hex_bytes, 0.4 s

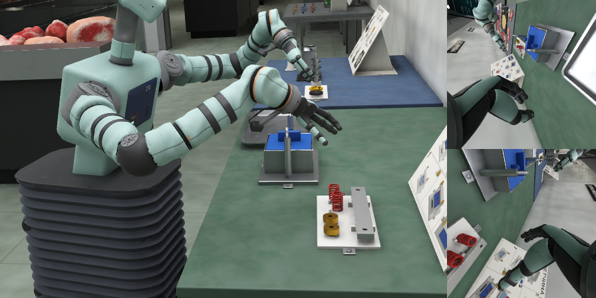R 208 394 1247, 67 68 -30, 41 0 91, 81, tips 13 -10 103, 20 89 104, 6 90 105. L 229 359 1737, 61 79 2, -3 0 100, 22, tips 13 -22 105, 20 -56 105, 6 -57 106. Base. Camera 558, -2 31 95, 100 6 0

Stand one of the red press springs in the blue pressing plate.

8AA7D28187D78DC7F8000800800800800800800800800800800800800800800800B9C800800800800800800800800800800800800
